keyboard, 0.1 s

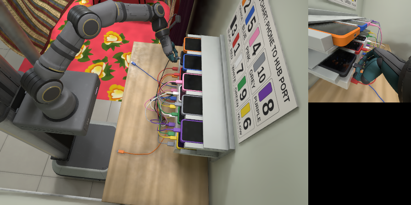R 132 680 581, 59 80 -11, -15 -3 -99, 3, tips 14 28 90, 15 50 92, 6 38 53. Base. Camera 832, 4 89 46, 100 -4 0

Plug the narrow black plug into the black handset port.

> d2 x3
